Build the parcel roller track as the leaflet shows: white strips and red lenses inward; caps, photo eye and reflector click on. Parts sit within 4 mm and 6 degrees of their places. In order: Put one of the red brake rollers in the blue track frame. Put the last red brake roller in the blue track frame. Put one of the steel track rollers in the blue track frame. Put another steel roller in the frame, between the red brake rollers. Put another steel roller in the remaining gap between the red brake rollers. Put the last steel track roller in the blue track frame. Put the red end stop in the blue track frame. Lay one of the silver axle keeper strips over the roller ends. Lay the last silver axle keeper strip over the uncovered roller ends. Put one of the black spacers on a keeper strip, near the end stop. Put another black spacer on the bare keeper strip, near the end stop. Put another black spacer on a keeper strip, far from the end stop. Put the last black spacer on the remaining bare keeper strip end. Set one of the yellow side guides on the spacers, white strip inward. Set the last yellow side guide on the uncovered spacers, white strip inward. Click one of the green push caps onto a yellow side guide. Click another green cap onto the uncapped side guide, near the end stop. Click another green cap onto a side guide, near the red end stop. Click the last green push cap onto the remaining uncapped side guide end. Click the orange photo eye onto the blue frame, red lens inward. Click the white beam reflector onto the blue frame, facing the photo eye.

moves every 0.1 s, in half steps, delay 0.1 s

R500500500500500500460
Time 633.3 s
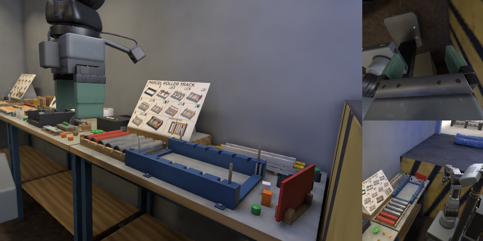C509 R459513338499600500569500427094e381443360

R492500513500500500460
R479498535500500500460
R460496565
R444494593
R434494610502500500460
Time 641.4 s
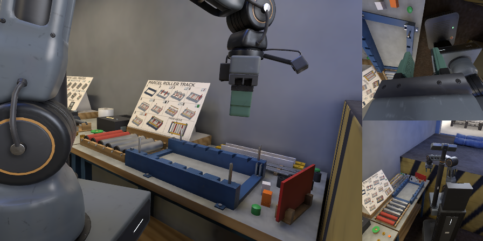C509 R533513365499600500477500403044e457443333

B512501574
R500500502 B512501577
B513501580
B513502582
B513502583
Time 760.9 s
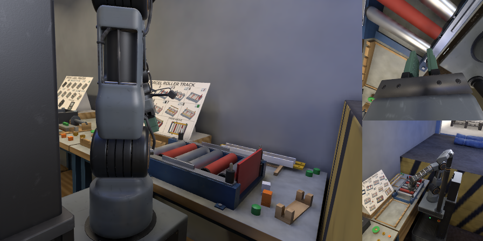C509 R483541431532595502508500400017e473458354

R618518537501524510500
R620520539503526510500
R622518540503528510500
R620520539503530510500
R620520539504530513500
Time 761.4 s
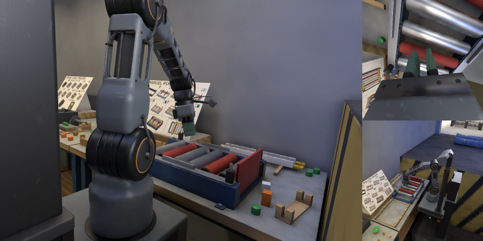C509 R515545442521598496484500401017e477458373

R620520539504528513500
R620520539505528511500
R617520541505528509500
R620522539507526509500
R618524539507524509500
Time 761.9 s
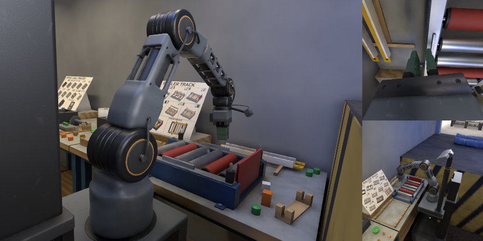C509 R548550453508600495458499409017e496468393

R612524538505522507500
R602526535505518505500
R583528528503512505500
R562530521502508502500
R535528513502504500500
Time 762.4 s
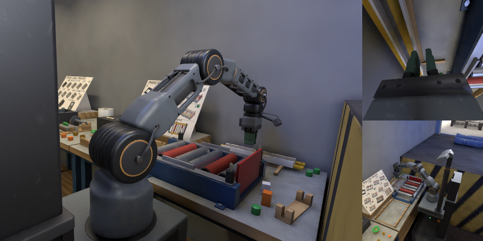C509 R576556462500600499442499419017e517488405

R513522506
R502512502
hold
R500502500
hold
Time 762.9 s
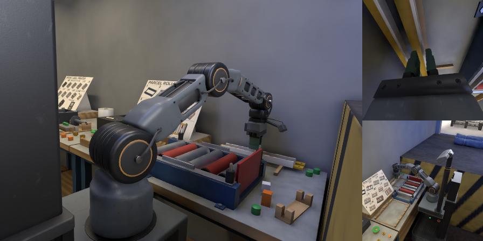C509 R581560464500600500440500420017e520494407

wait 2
R498510500
R498522500
R500528502
R500526500
R500522500
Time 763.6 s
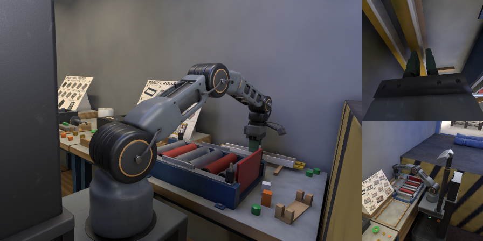C509 R581564464500600500440500420017e521494408

R500516500500500502483
R500510500
R500506500
hold
hold
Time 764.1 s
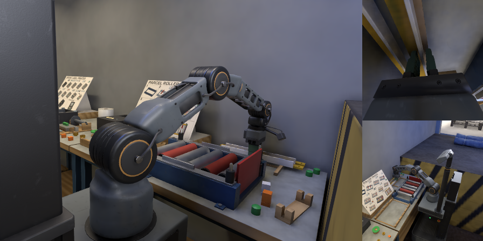C509 R581568464499600500440499420017e522496408

hold
hold
hold
hold
R500478500
R496452497500496498500
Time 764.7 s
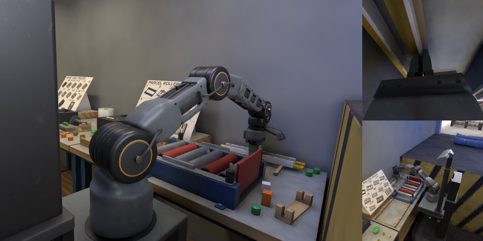C509 R581568464499600500440499420006e522496408

R484426488500476498500
R469414475500452500500
R447422458500432500500
R427440445500416500500
R420456440500410500500
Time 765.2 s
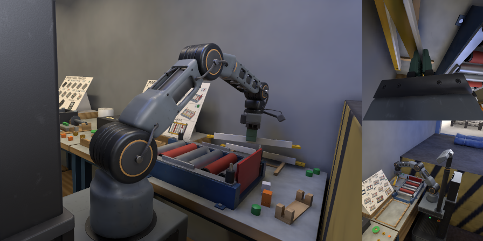C509 R572549457500600500479500402006e514482401

R425470443500410502500
R429480443498410502500
R429484445498410500500
R429486447500410500500
R433488448500410502500
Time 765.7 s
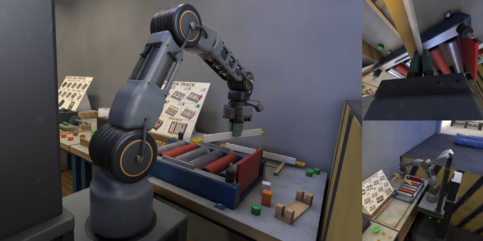C509 R551543441500600500561500421006e497465386

R435488448500410502500
R433488448500410500500
R431486446498410500500
R429486445498410500500
R427488443500410502500
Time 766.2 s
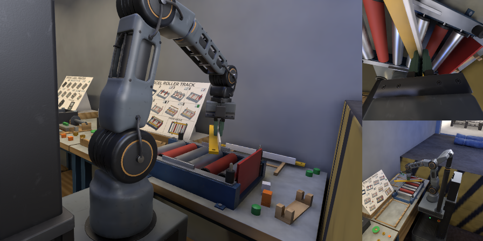C509 R533540427500600500600500496006e481458371

R422488440500410502500
R418488436498414500500
R417490433498420500500
R425498443500436502500
R440506453500454502500
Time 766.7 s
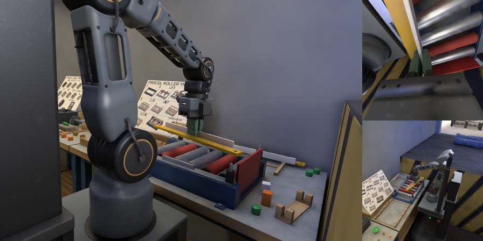C509 R513537411500600500576500565006e462459350

R466514473500476502500
R485516490498490502500
R496510499
R500504500500500500500
hold
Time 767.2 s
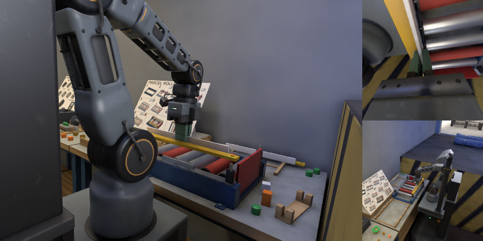C509 R504540405499600499560502580006e457461342

R500498500
hold
hold
R500504500
R500508500498500498500
R500510500
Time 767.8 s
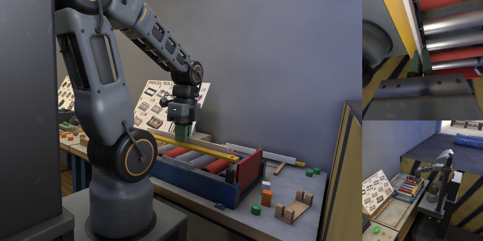C509 R504541405499600499560501580006e457461342

R500510500
R500512500
R500512500
R500514500
R500518500
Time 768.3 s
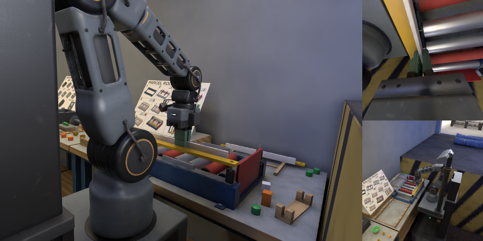C509 R504545405500600499560501580006e458461343

R500516500
R500512500
R500506500
R500502500
hold
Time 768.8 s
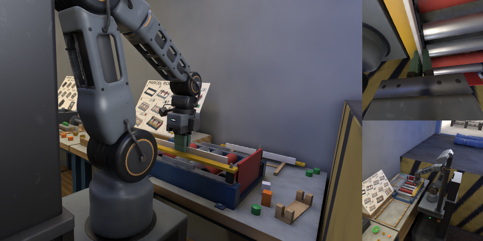C509 R504548405500600499560501580006e459460345

hold
hold
hold
R500502500500500500510
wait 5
R500476500
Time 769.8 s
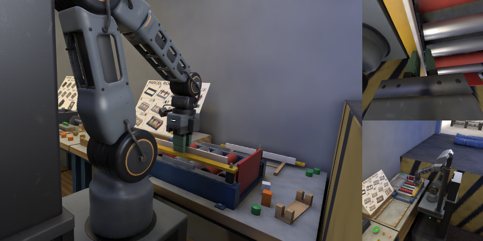C509 R504549405500600499560501580016e459460345

R505456505500500500514
R536462527502500500500
R571480555504500499500
R590496574505500495500
R598508579509500493500
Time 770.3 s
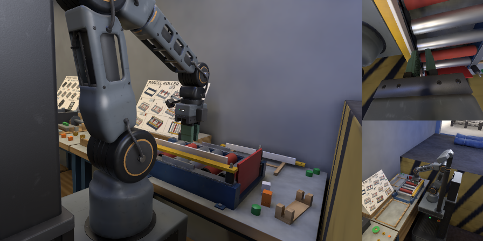C509 R510541409500600500560500580016e463459350

R603516581511500493500
R603518581511500492500
R601518583512500490500
R603520583512500490500
R603520581514500490500
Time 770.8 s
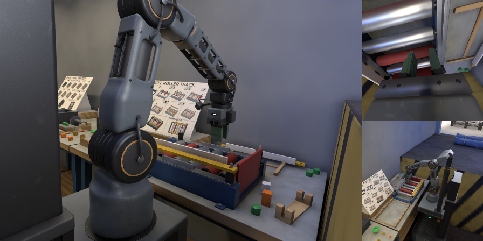C509 R540545433506599509559489580030e483459374

R602520581514500490500
R603520581511500492500
R602520581511500492500
R596522578511500492500
R587524571509500493500
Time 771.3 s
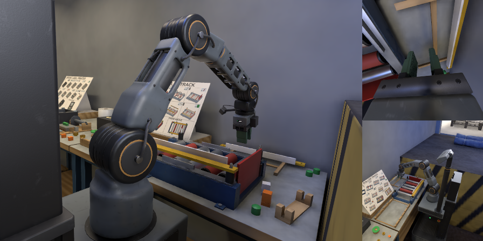C509 R565550453513598518558478578030e504471392

R570526559507500495500
R552526544
R531522527505500497500
R514520512
R503510505
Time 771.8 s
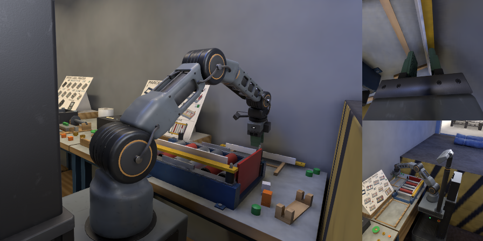C509 R585557469517596524557471577030e517486403

hold
hold
hold
hold
R501514504500502500500
R505526509
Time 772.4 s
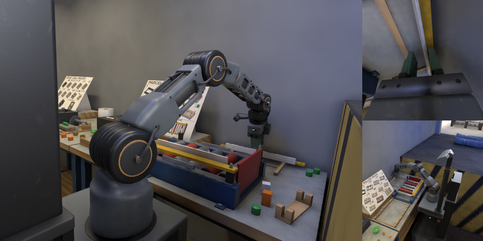C509 R586558470517595525557470577030e517486403

R507534509
R507534507500500498500
R505528507
R503520507500500500470
R501512504
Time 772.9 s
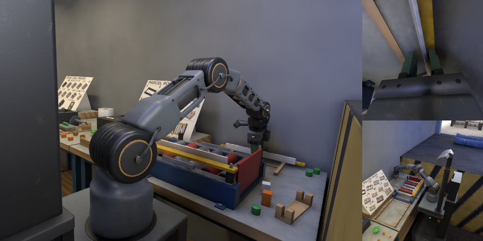C509 R587567472518595525557470576030e520491406

R502506502
hold
hold
hold
hold
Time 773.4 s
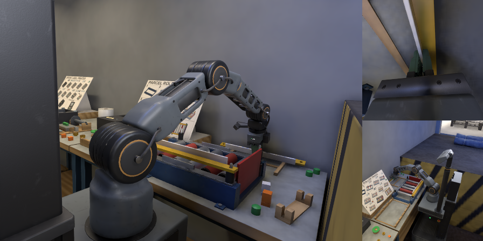C509 R587568473518595525557470576006e520492406

R498480498
R495454495
R489422490498500502500
R480404483493500505500
R460398470491500509500
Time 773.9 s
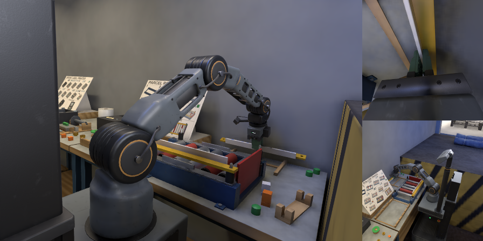C509 R586559472517596524558471576006e518488404

R436402456488500510500
R411422445486500510500
R394448436484498512500
R385472431482498512500
R382484433484500512500
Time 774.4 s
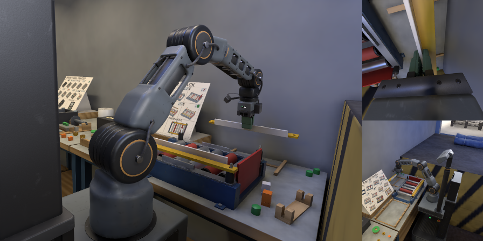C509 R567537459509599513559485579006e504472394

R387490441486500512500
R398494453488500510500
R419506476491500507500
R441518500493500505500
R469524508
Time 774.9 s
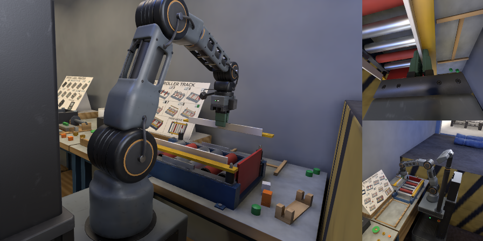C509 R539536446501600501560499580006e488462382

R490522503
R498512500
hold
hold
hold
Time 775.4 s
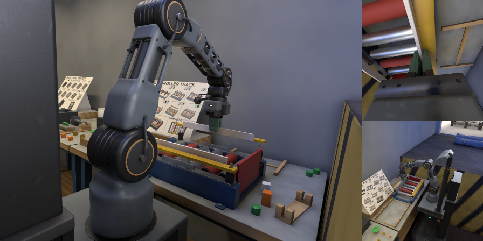C509 R535540446499600500560501580006e488462383

R498504498498498500500
R498508498
R500510500
R500510500
R500510500
R500512500
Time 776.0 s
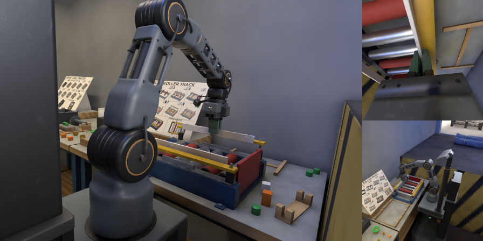C509 R534543446499600499559502581006e488462383

R500516500
R500518498
R500516500
R500512500
R500506500
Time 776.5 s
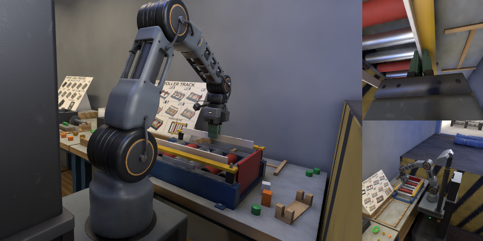C509 R534547446499600499559502580006e489463385

hold
hold
hold
R500502500500500500510
hold
hold
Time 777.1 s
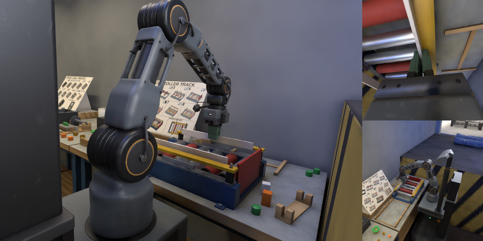C509 R534548446499600499559501580006e489463385

hold
R500500500
hold
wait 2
R500476498
R508456497500504502516
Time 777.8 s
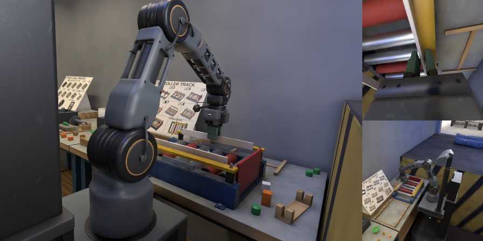C509 R534548446499600499559501580016e489463385

R546458490502526502500
R589474484502550502500
R612490480502570502500
R616500480504582503500
R614504480506588501500
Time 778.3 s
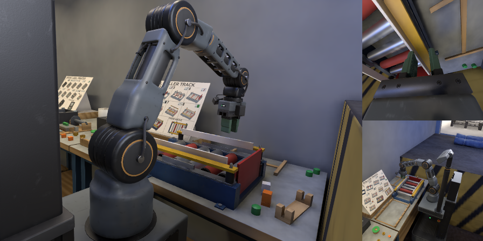C509 R551540443497600501583502556032e496465385

R610506481506590501500
R604508483504592499500
R602510482504592499500
R602510482505590497500
R602514482505590497500
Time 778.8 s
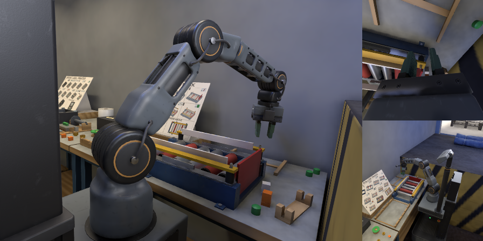C509 R581541438500600507596502473032e512474389

R604524483505592495500
R606534483505590495500
R599552484503584494500
R587568486501574494500
R560570492501556494500
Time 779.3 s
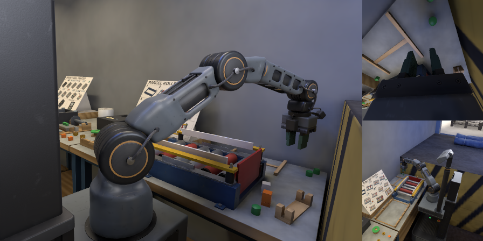C509 R609549433510599506544501410032e529491391

R535564497501536496500
R516546500500518498500
R506530503500508498500
R502512502
R500504502
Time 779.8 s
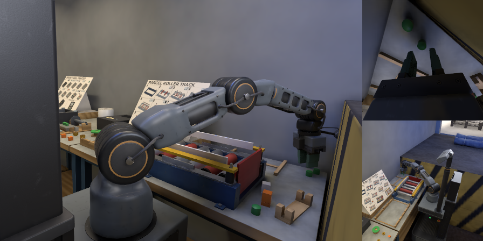C509 R618564432513599502514500401032e536503393

hold
R500500500
hold
hold
R500510498
R502522498500498502500
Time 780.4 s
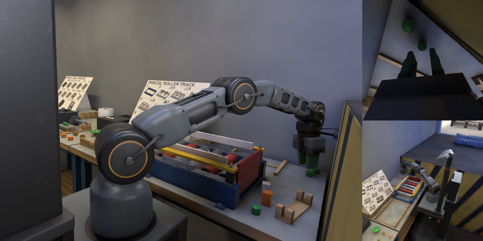C509 R618564432514599502514500401032e536503394

R504528501
R504528501
R502524500
R502518500500500500468
R502510500
